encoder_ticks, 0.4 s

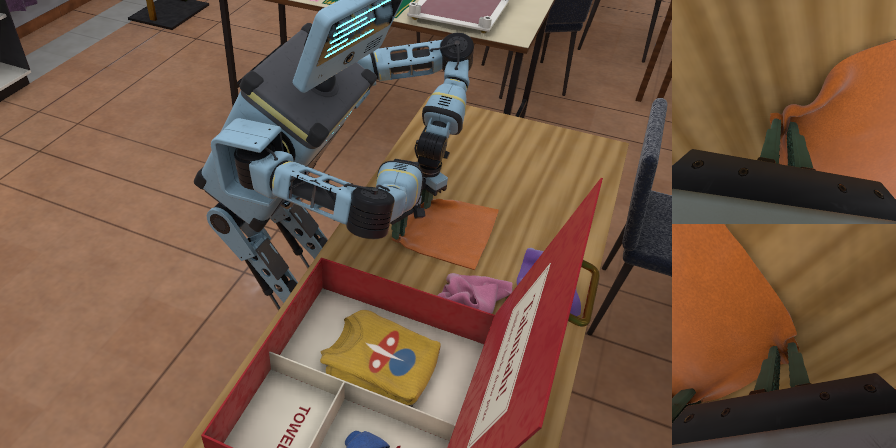R joints 123 15 -110 115 -94 74 123, 374 -27 818, 0 -4 -100, -39 -92 4, 13. L joints 133 31 -122 123 -92 63 153, 396 132 819, -1 1 -100, 90 -44 -1, 11. Torso joints 381. Base. Camera 793 -1297 2056, -32 67 -67, 90 44 0
3451,2215,800,3359,982,2887,3451,13,3565,2398,655,3442,999,2768,3784,11,381,0,0,2048

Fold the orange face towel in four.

3451,2224,796,3372,976,2886,3455,26,3565,2403,653,3453,992,2767,3791,26,380,0,0,2048
